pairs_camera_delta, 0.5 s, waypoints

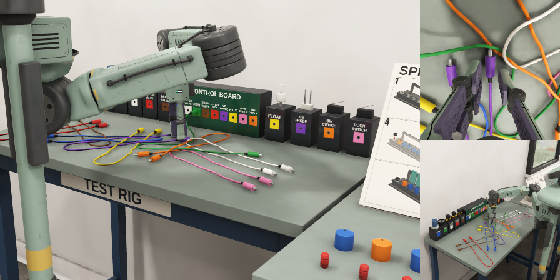R -83 -23 1466, 6 96 28, 23 26 -94, 22. Base. Camera 394, 1 -96 -26

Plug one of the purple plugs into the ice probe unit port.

position x=+0 y=+9 z=+2 rotation rx=+0.0 ry=-0.2 rz=+0.0 grip=-22 | base forward=+0 left=+0 turn_left=+0.0
